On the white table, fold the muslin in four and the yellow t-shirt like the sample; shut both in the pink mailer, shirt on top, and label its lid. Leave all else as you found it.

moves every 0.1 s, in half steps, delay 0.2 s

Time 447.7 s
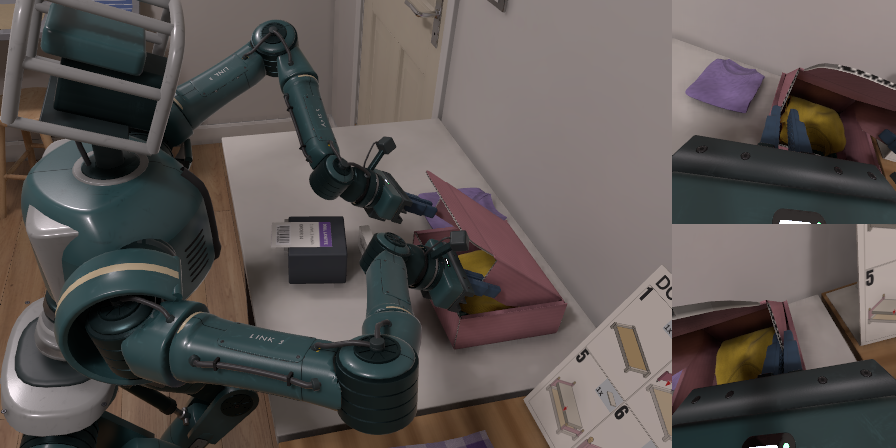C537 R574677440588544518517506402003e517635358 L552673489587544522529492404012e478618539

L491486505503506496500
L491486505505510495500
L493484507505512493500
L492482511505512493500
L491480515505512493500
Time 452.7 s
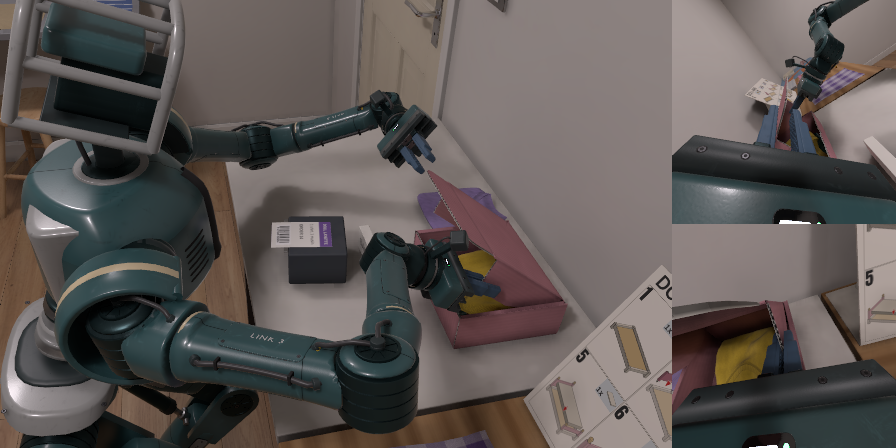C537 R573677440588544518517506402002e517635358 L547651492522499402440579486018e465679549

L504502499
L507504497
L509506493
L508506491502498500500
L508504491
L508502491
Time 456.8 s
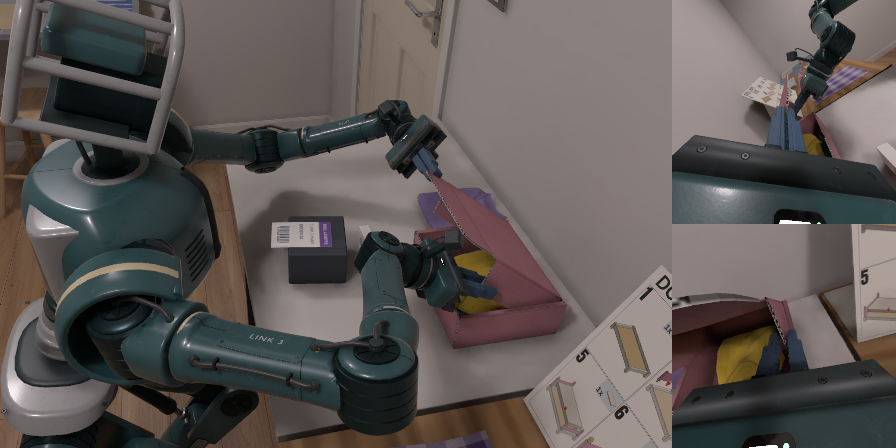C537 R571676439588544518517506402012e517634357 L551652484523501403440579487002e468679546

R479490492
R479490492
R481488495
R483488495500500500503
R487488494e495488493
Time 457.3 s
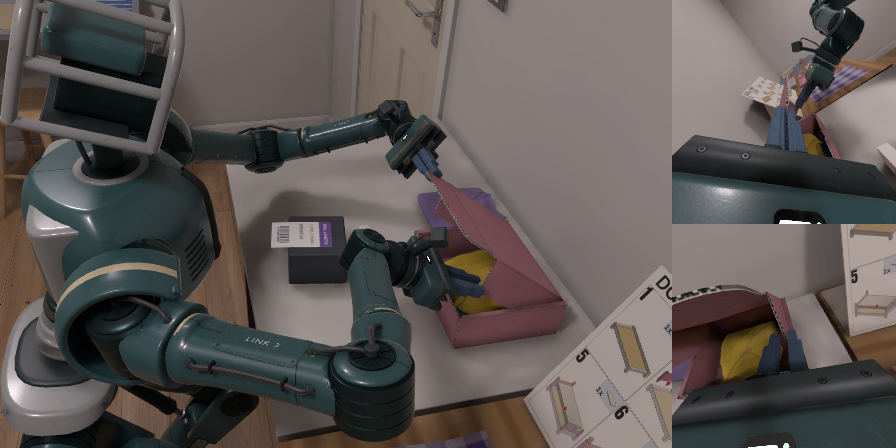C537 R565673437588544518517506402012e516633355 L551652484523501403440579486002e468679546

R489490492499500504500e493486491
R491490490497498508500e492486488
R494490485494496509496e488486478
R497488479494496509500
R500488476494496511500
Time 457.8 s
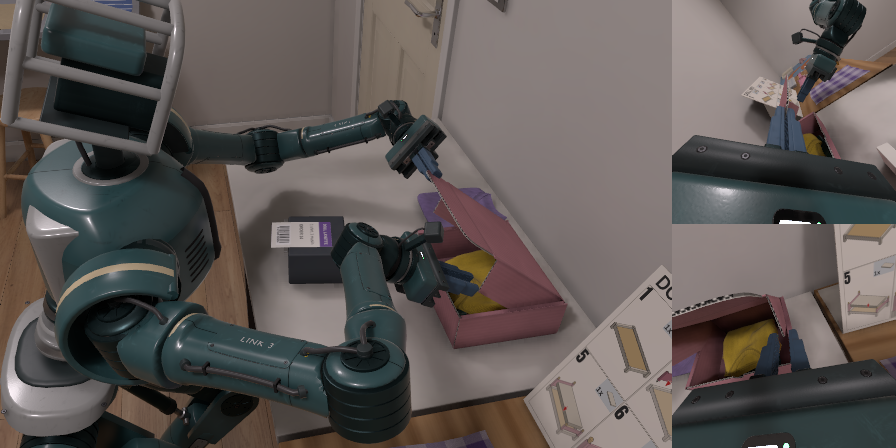C537 R562670435587547518518505402015e514631353 L551652484523501403440579486002e468679546

R500488474494496511500
R500486474494496511500 L500500500500500498500
R500486476496496512500 L500502500501500494500
R501486480494498509503 L498504500500498490500
R502486486494498509500 L496506499500498490500
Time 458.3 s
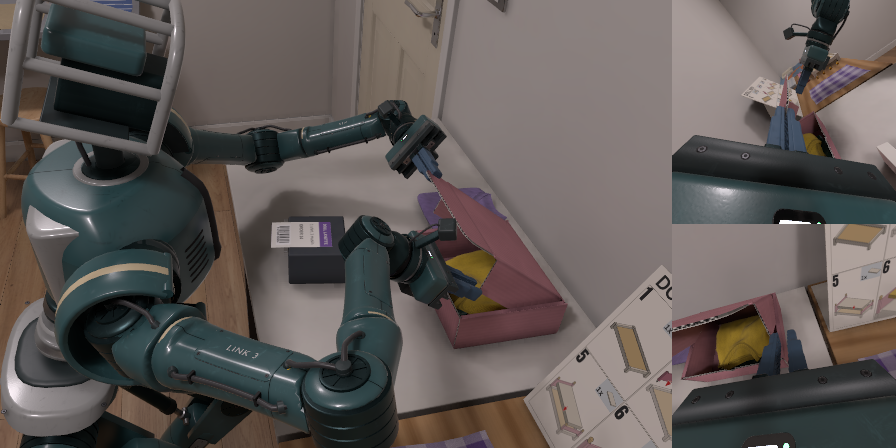C537 R561666428580557519521502402011e509627344 L551653484523501403442580487002e468679546

R503484492494498511496 L496506499502500488500
R501484496496498510500 L498504500502500486500
R502482500498500510500 L498506500502500486500
R504480503498500510500e499480508 L496506499502500486500
R503478505498500510497 L496508499503500484500
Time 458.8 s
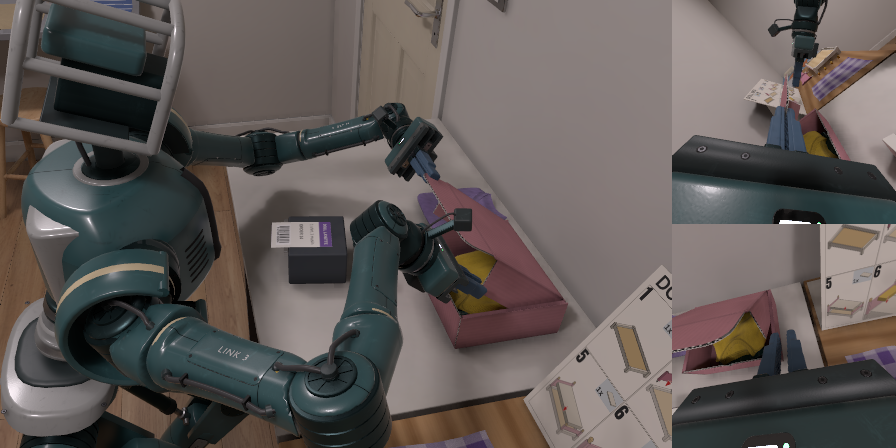C537 R562663426575564518523500403010e507625343 L550654484523500403450586488002e467681546

R503476505497500508500 L496508499503500482500
R505478505497500508500 L496508499503500482500
R505478507498500510500 L496508499503500480500
R505478505498500510500 L496510499503500480500
R507478507498500510500 L496510499503500480500
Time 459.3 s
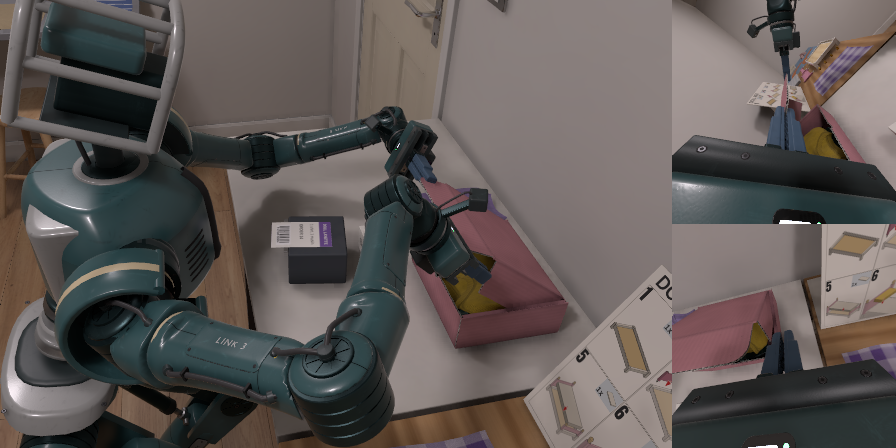C537 R563656427568571516523500403004e507620346 L549656483523500403464593492002e466683545

R507482507499500508497 L496510499504500478500
R507484507497500508500 L496510499504500476500
R505488507496500510500 L496510497506498477500
R505492509498500510500 L498510500506498477500e498516489
R507496509499500508500 L498512500506500477500e498516489
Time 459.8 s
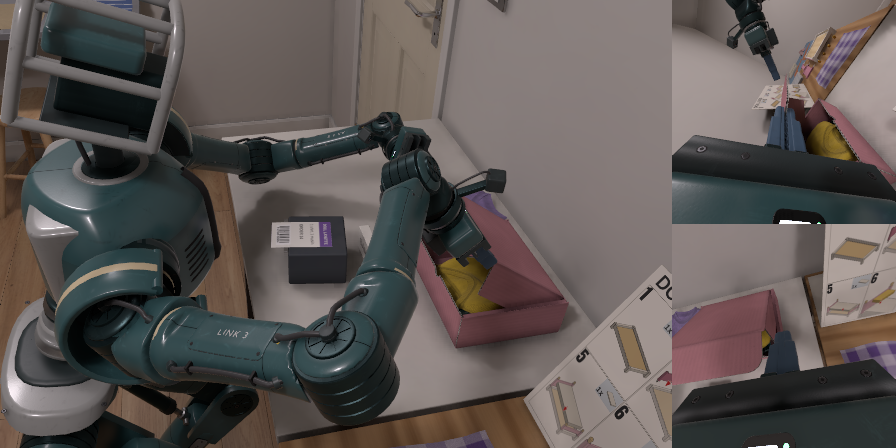C537 R564652429563576515523500403000e508617349 L548659483523500403480598495002e465685545

R506498511499500506500 L498514500504500476500
R506500513499500506500 L498512500504500474500
R508502515497500506500 L498510500506500475500
R507504517497500506500 L498512500506500475500
R507504519499500506500 L498516500506500475500
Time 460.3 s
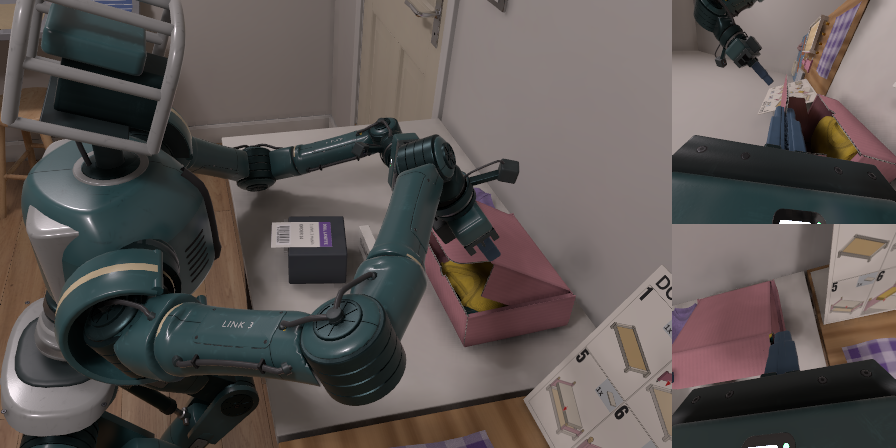C537 R566651432557581514523500403000e510616353 L547662483523500403502600500002e464689543

R507502521499500506500 L500516500506498475500
R506504523499500506500 L500514500506498475500
R506504523499500506500 L500512500506500475500
R508504524499500506500e505492529 L500512500504500474500
R508504526499500504500 L500512500504500474500
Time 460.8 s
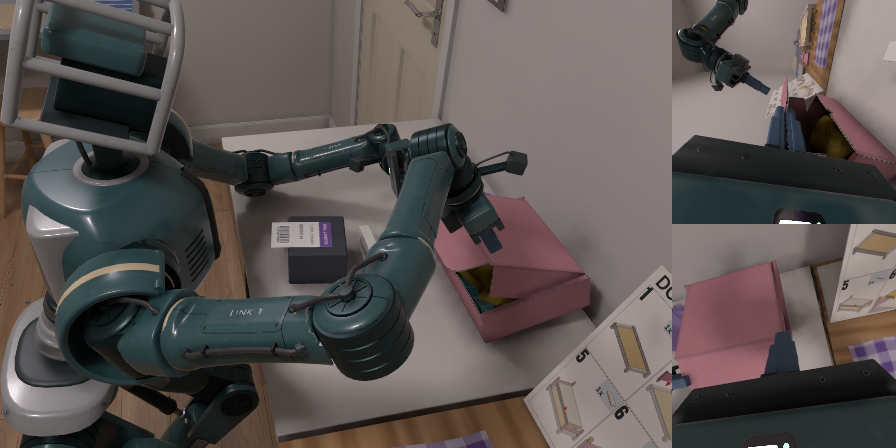C537 R568652437553584513523500403000e513616360 L546665483524500403524597506002e463691541

R508504526497500504500 L500514500506500475500
R508506526497500506500 L500516498506500475500
R508506528499500506500 L501518496504500476500
R508506528499500506500 L501522494504500478500
R499500494500500498500 L500500500499500504500
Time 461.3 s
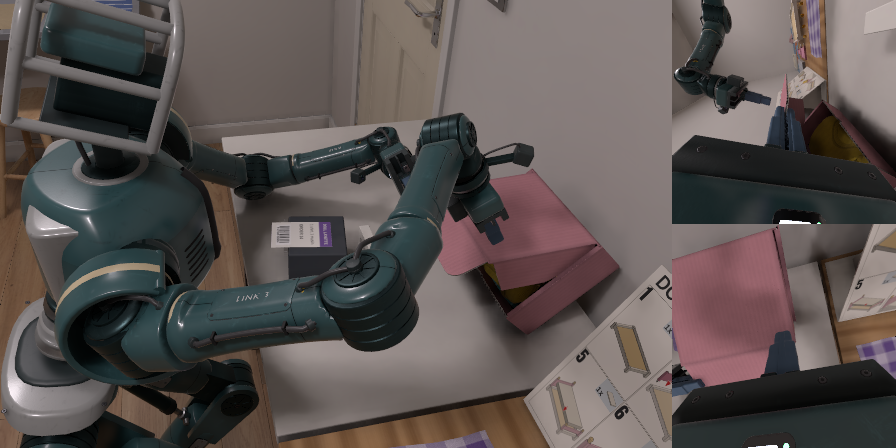C537 R570653445548587512523500403000e515615371 L547668484524501403546588512002e463692540

hold
R499496492500500498500
R501498506
hold
R502500502 L502502502e499494506
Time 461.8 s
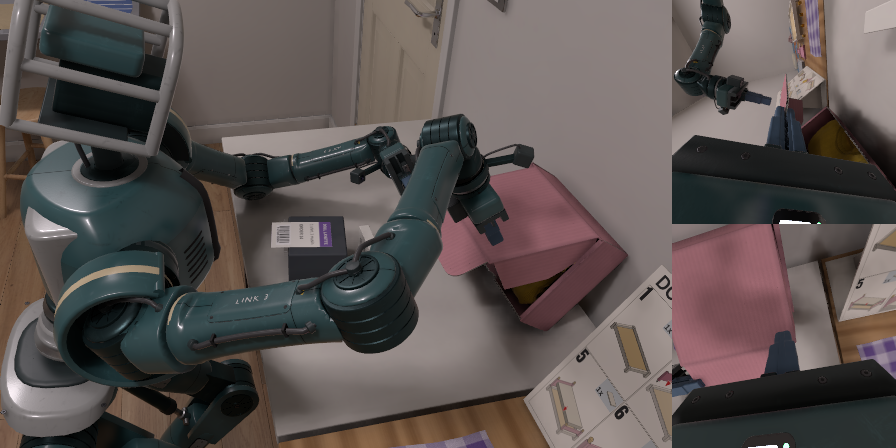C537 R570653443548587512523500403000e515615369 L547667484524501403545589512002e463693540

Le498488514
Le497484520
hold
hold
hold
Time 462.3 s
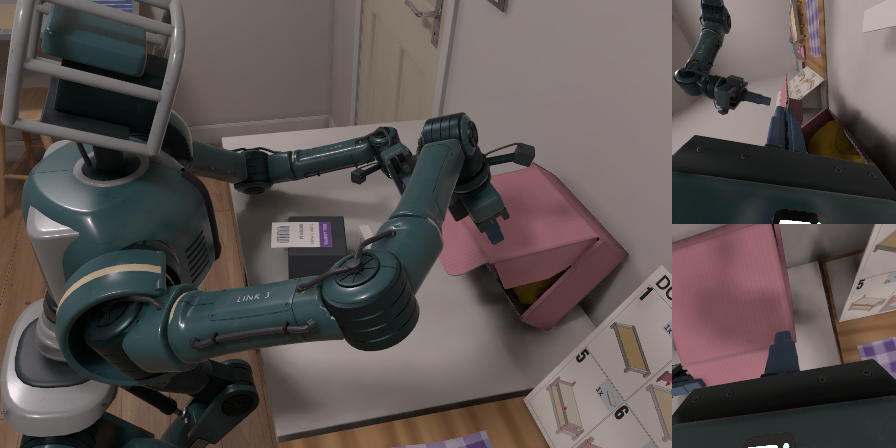C537 R570653444548587512523500403000e515615369 L547668484524501403544589512002e462691543

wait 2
L500500500500500500500e499494508
Le496476524
L500498498e494460537
Le496454538
Le496452536
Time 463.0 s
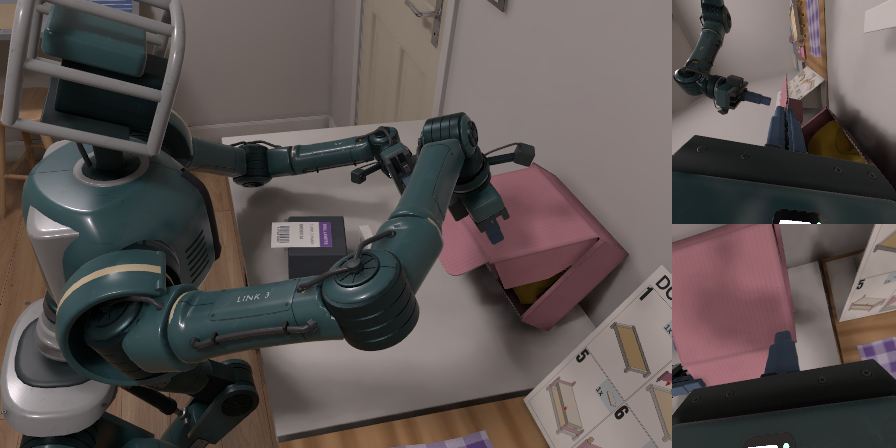C537 R570653444548587512523500403000e515615369 L547667484524501403544589511002e462686547

Le499452530
Le499452528
L500500500e502452525
Le503452521
Le506454515
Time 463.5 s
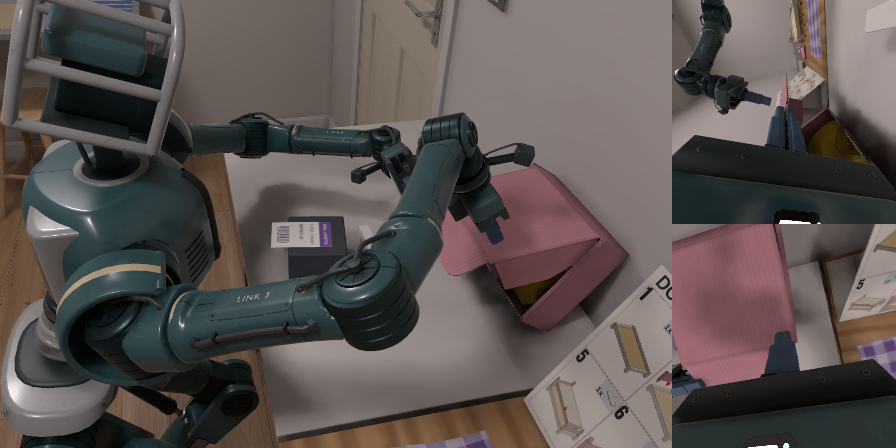C537 R570653444548587512523500403000e515615369 L547668484524500403544589511002e461675554

Le502452514
L500500498e504454511
Le505452509
Le509450506
L500500500502502498500e510454502
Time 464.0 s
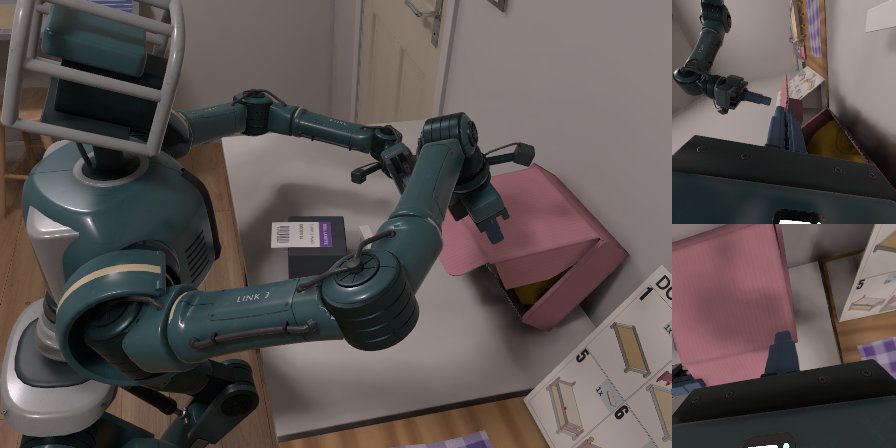C537 R570653444548587512523500403000e515615369 L547668484524500403544589511002e462660559

Le510456500
L500500498e511452498
Le511450496
Re500498500 L498500498e511452494
Re500500500 Le512454490
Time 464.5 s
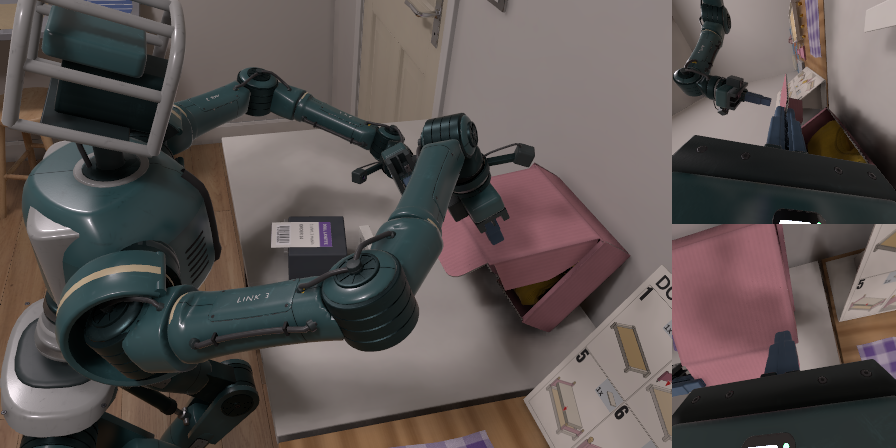C537 R570653444548587512523500403000e515615369 L547667484524501403544589511002e465648559

L500502498e512456488
Le513458486
L500500500
hold
L500500500
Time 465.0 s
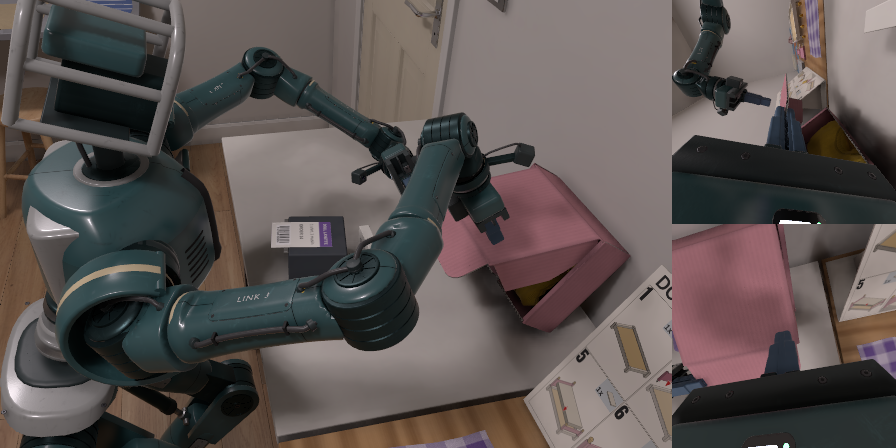C537 R570653444548587512523500403000e515615369 L547668484524501403544589511002e468639556

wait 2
R500496500 L500498500
R502490500 L498496500
R502486498500500502500 L498494500
R502486498 L498492500
R504486499 L496492499498502500500
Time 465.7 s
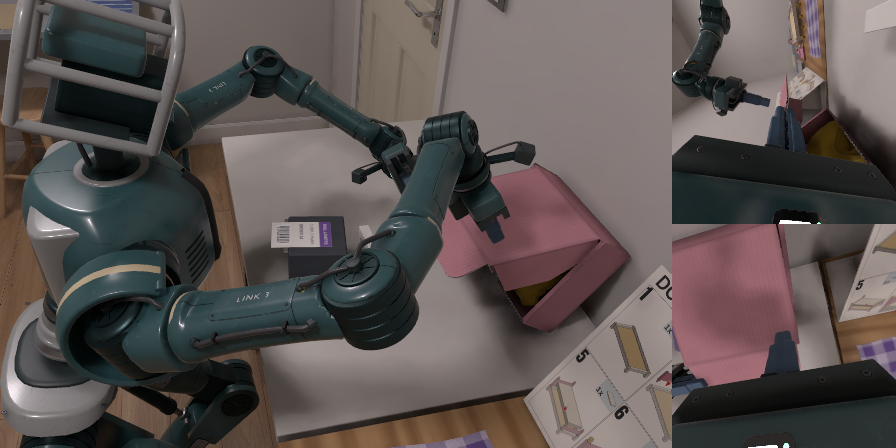C537 R570652444548587512523500403000e515615369 L547667484524501403544589511002e468638556

R504486499 L496490499
R504484499500500502500 L496488499
R502484498 L494486497
R502486500 L492488497500500500500
R502486500498500502500 L492488499
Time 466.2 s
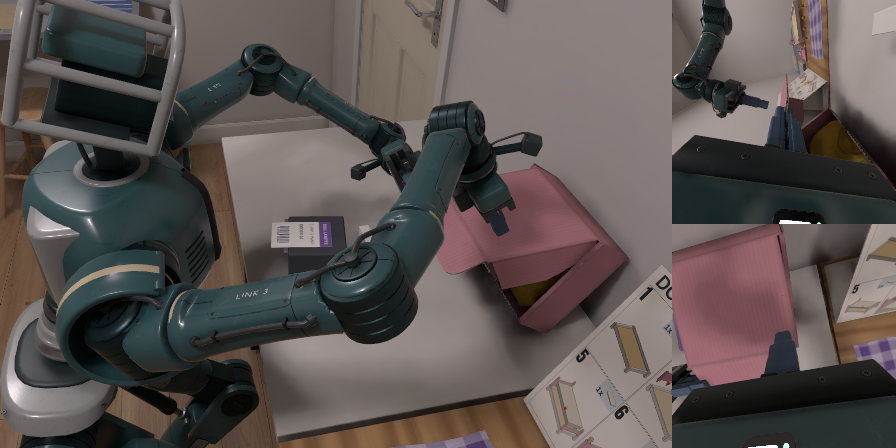C537 R571648443547588511523500403000e514614371 L546665484523500403543590511002e467637557

R502486500 L492488499
R502486498 L492488499498500500500
R504486499 L490488498
R504484499500500502500 L490488496498500500500
R502484498 L490488498500500500500
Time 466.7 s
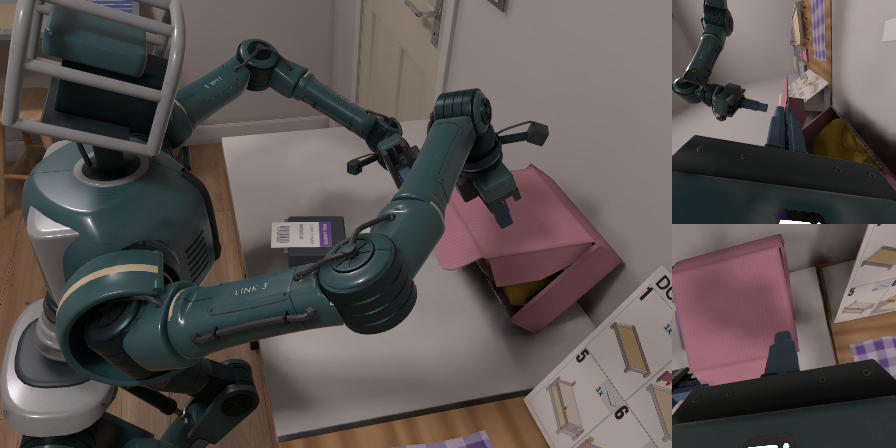C537 R572645443546588511523500403000e514612372 L544662483523501403542590511002e465635558

R502486498 L490488498500500500500
R502486500500500502500 L488490498498500500500
R504486501 L488492496498500500500
R504486499 L490492496
R502486498 L490492498500500500500
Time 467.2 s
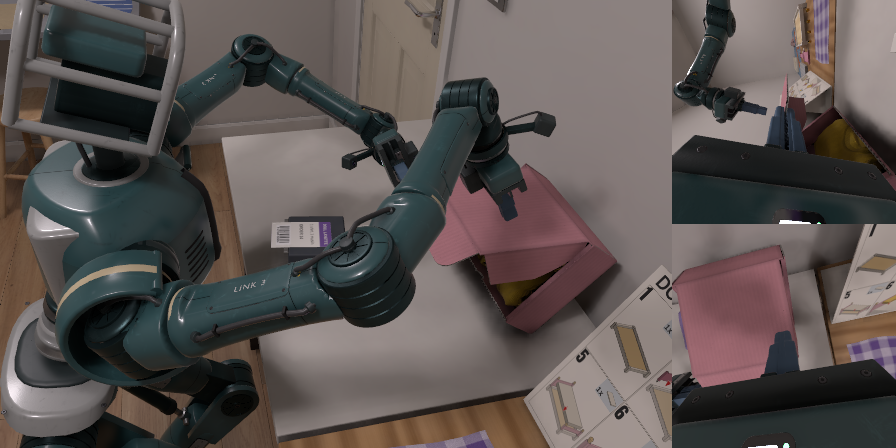C537 R573641443544589510523500403000e514611374 L541659483523501403540591510002e463633559

R502484498500500502500 L490492498
R504484501 L492494499498500500500
R504486501 L494496499
R502486498 L494496499498500500500
R500488498500500502500
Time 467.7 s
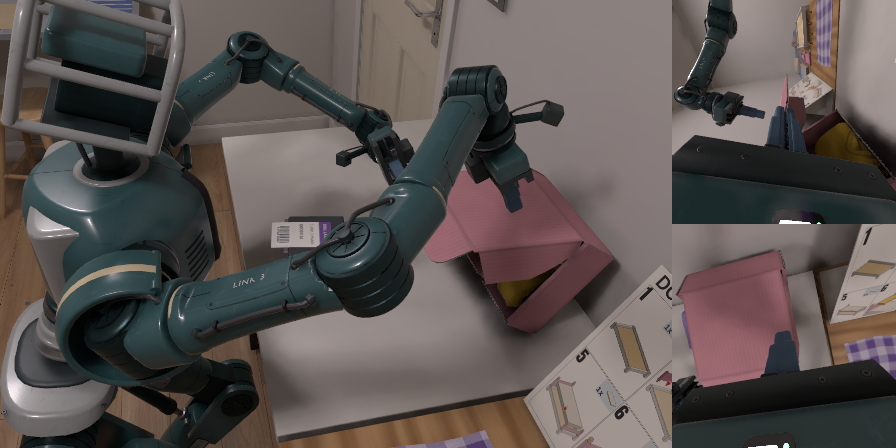C537 R574636443543590510523500403000e513609376 L539658482524501403538592510002e460632561

hold
R502500500500500500500
hold
R500500500
hold
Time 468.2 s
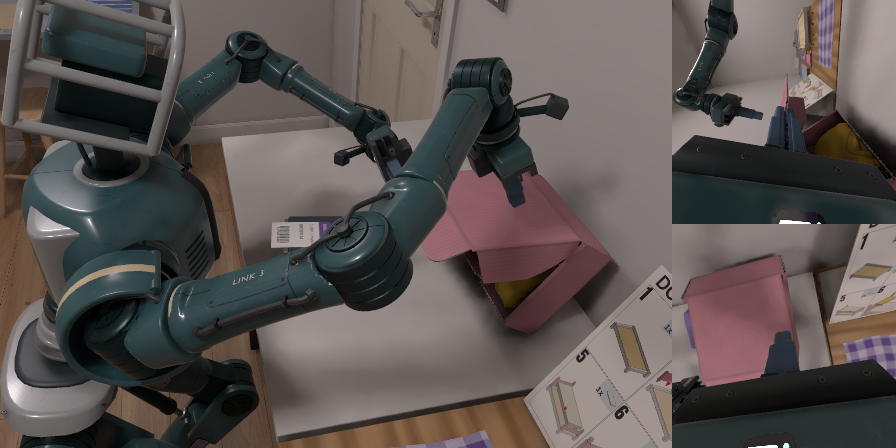C537 R574634443543590510523500403000e513609377 L538657482524500403538592509002e460632561

hold
L496498497500502498500
L494498497e500492498
L494498499
L492496499
L490496498
L490496496
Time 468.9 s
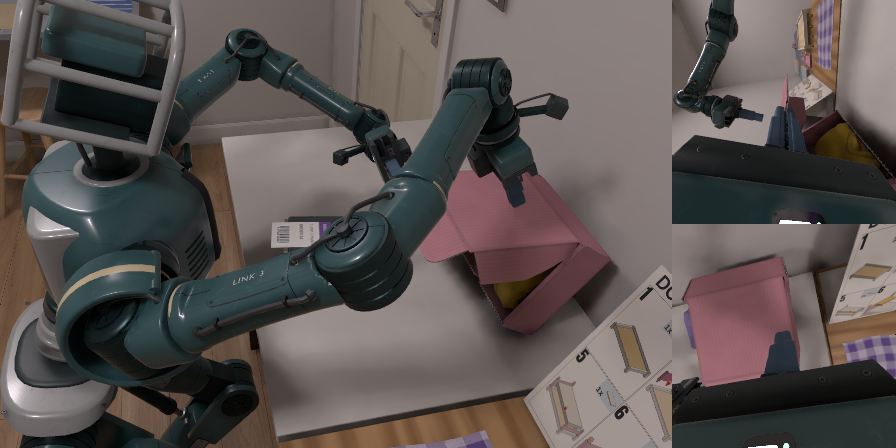C537 R574634443543590510523500403000e513609377 L537657482523501403538592510002e460631561

L490496498
L488496498
L487496496
L487494496
L487494496
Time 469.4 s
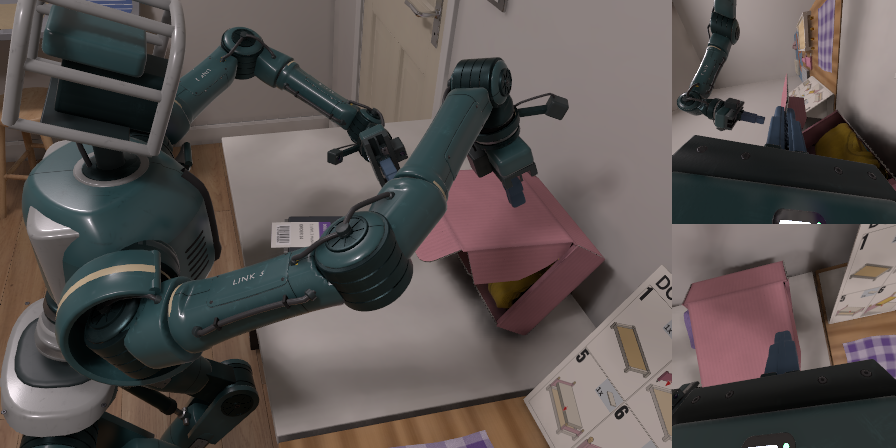C537 R574634443543590510523500403000e513609377 L534656481523501403537592509002e458630562

L484496497
L482498497
L483498495
L483498495
L483498495
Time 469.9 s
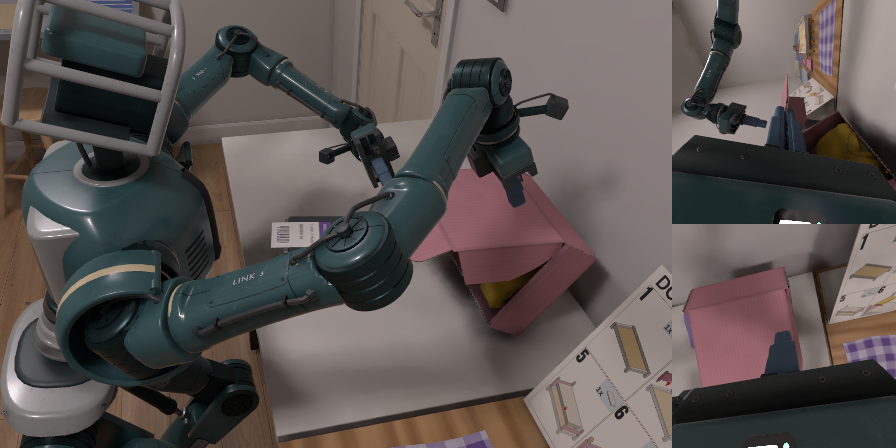C537 R574634443543590510523500403000e513609377 L530656480523501403537592510002e454630564

L481498495
L480498497
L480500497
L481500495
L481500495
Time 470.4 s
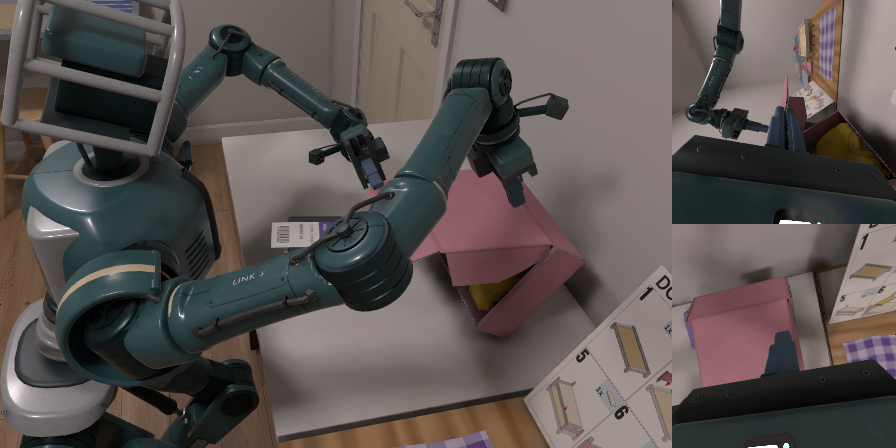C537 R574634443543590510523500403000e513609377 L525656479523501403538592509002e451631565

L481498495e484514510
L481500495e484514510
L480500497e485508508
L480500497e485500506
L481498495498500500500e487500504
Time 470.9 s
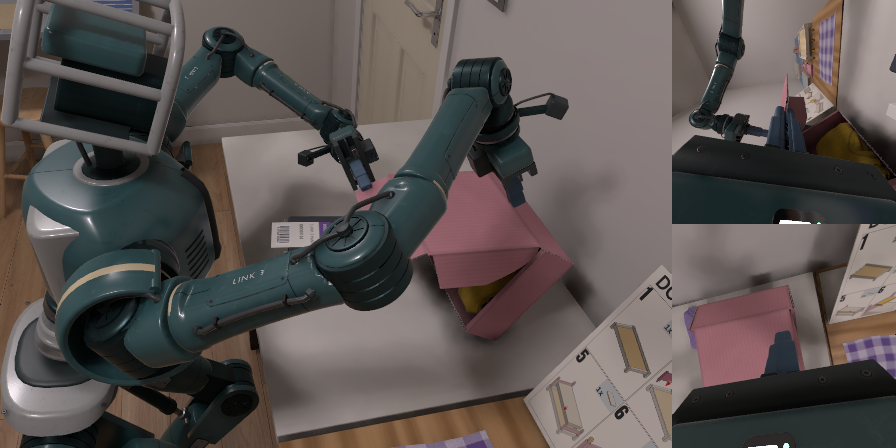C537 R574634443543590510523500403000e513609377 L520656477523501403538592509002e447633567

L483498495e489504504
L483500495
L484500497
L484500497500500500500
L487500496500500502500
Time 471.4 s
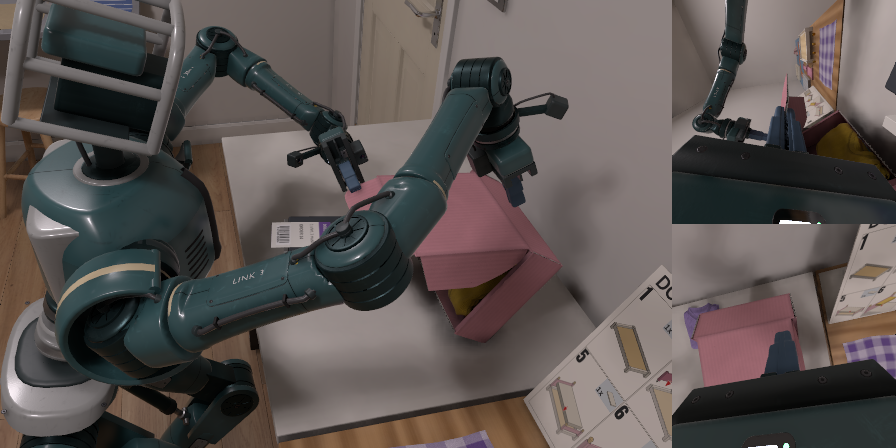C537 R574634443543590510523500403000e513609377 L515656476523500403537593509002e444633569

L487502496499500504500
L488502498497502506500
L488502498497502508500
L488502496497500508500
L488502496499500508500
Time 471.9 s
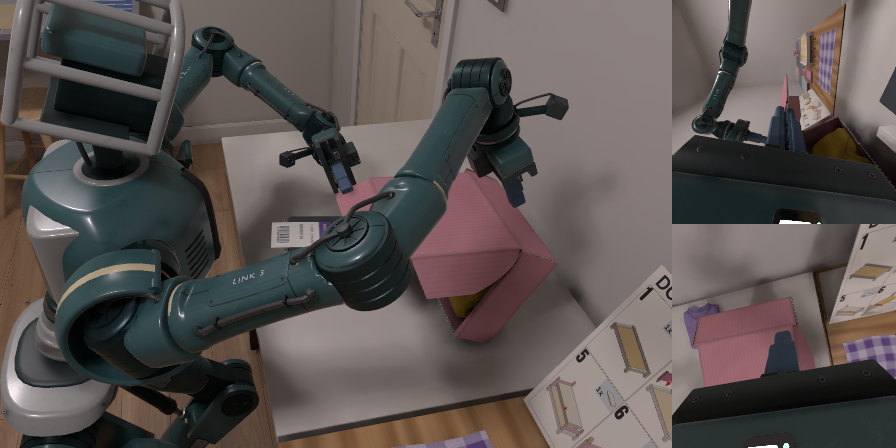C537 R574634443543590510523500403000e513609377 L512656475523500403533594508002e441633570

L490504498499500506500
L492504499497502506500
L494502499497502506500e495510503
L494502499499500504500e493512503
L496500499500500502500
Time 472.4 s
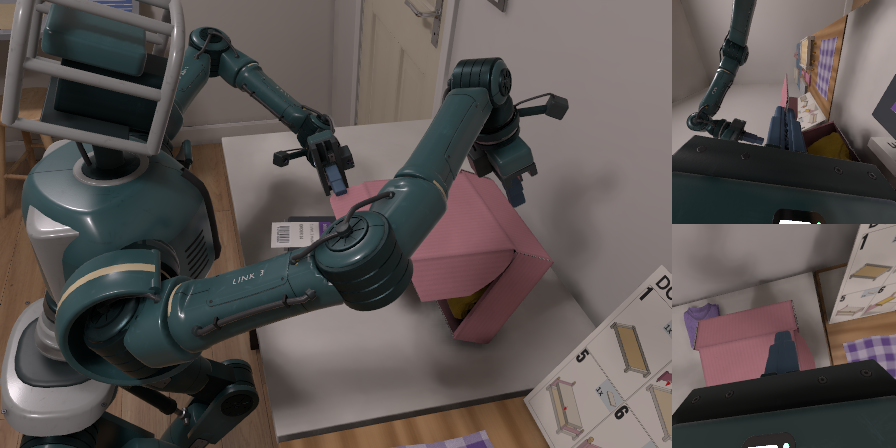C537 R574635443543590510523500403000e513609377 L509657475523500403525597506002e439634570

hold
hold
L500500498
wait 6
R500498490500498498500 L502498500500502502500
R499494480499496496500 L504494501499502504500
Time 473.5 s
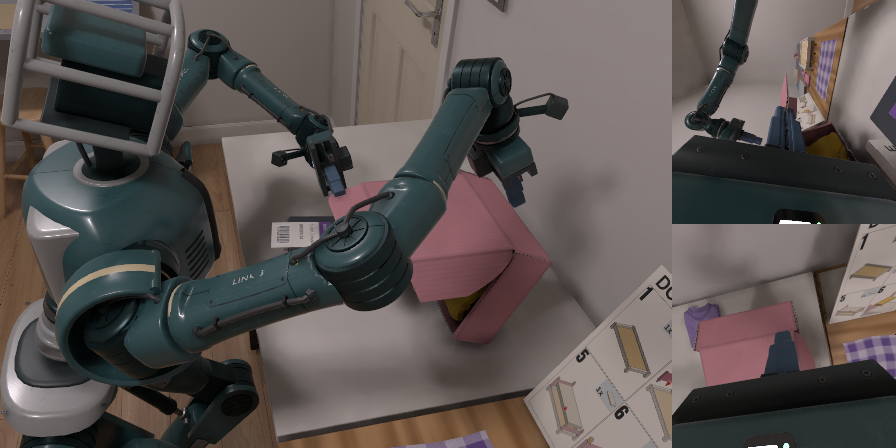C537 R574634443543590510523500403000e513609377 L509657475523500403524597506002e439635570

R500492474499496496500 L506492501499500504500
R500494478498496498510 L506492501499500506500
R502496478498496498506 L508492503497500508500
R500496478499496496507 L508490501497500508500
R500494478499496496500 L508490501499500508500
